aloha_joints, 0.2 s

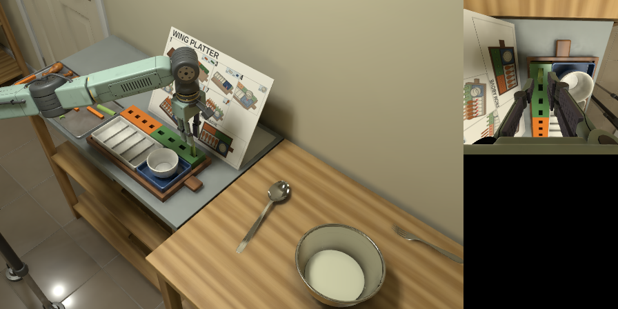R joints 67 109 -100 26 -73 103 49, 634 -556 133, 0 0 -100, -100 0 0, 24. Torso joints 604. Base. Camera 28 -1244 1035, 51 45 -74, 66 -75 0
[1.170, 1.894, -1.740, 0.451, -1.274, 1.789, 0.862, 0.20, 0.604, 0.000, 0.000, 0.000]

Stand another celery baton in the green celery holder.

[1.165, 1.895, -1.741, 0.443, -1.276, 1.792, 0.859, 0.20, 0.604, 0.000, 0.000, 0.000]
